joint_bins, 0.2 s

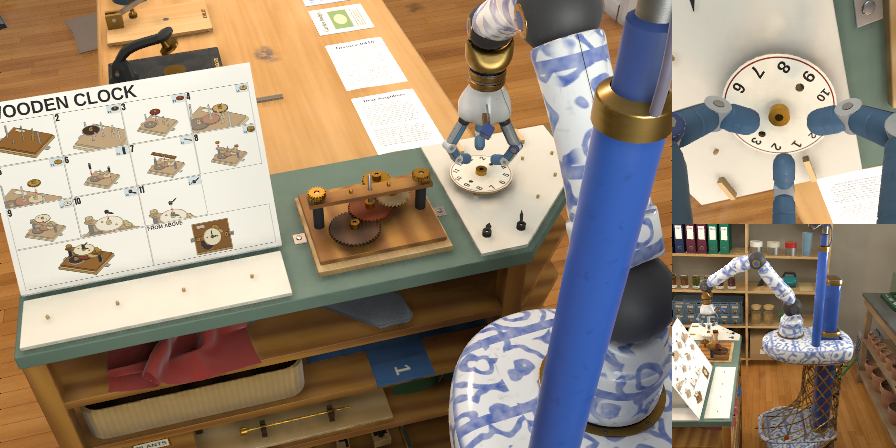R joints -8 31 -18 96 11 55 -51, 539 -48 968, -1 0 -100, 80 60 -1, 39, tips 0 -28 132, 23 14 132, -24 14 133. Torso joints 549. Base. Camera -460 483 1788, 73 -19 -65, -29 -95 -5

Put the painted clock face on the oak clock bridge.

125 131 122 127 133 127 121 71 128 128 128 128 128 128 128 128 128 128 128 128 128
